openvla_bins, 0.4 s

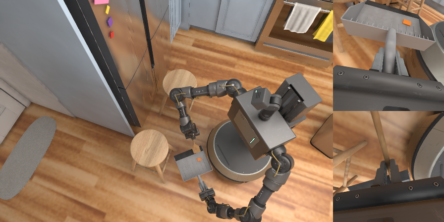R 205 210 1932, 10 38 92, 95 -30 1, 10. L 269 557 1834, -30 -60 74, 93 -34 10, 22. Camera 2205, -5 -41 -91

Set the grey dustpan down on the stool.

127 121 112 128 128 128 0 127 121 112 128 128 128 1
